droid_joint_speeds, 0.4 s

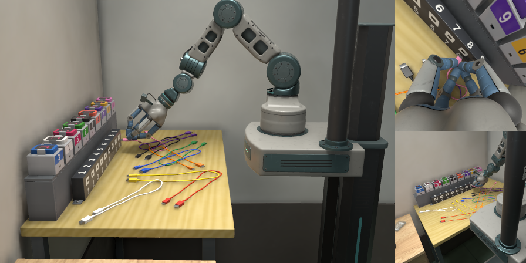R joints 97 -88 38 116 -15 -19 76, 571 -167 65, 72 13 -68, 13 -99 -6, 10, tips 0 -20 158, 7 0 156, 0 10 157, -8 0 157. Torso joints 587. Base. Camera 267 1257 479, 5 -96 -27, -100 -5 0

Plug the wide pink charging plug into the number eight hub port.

[-0.01, 0.02, 0.02, -0.02, -0.02, 0.00, 0.00, 1.00, 0.000, 0.000, 0.000, 0.000, 0.000, 0.000, 0.000, 0.000, 0.000, 0.000, 0.000, 0.000, 0.000, 0.000, 0.000, 0.000]
